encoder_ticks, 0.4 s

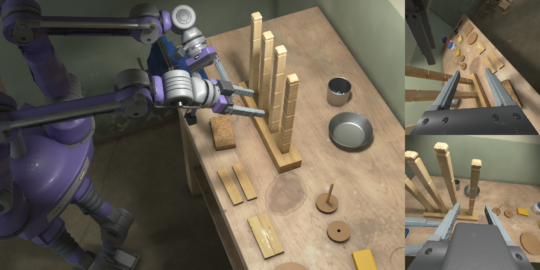R joints -35 14 80 10 30 -18, 540 246 307, 58 57 -58, 70 -71 0, 60. L joints 38 -10 100 63 71 47, 432 280 235, 70 -47 -54, -71 -33 -63, 60. Torso joints 286. Camera 860 -608 1451, -28 51 -81, 90 43 -4
1647,2209,2963,2165,2394,1840,60,2475,1938,3182,2759,2861,2578,60,286

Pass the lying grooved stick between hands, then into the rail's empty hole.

done
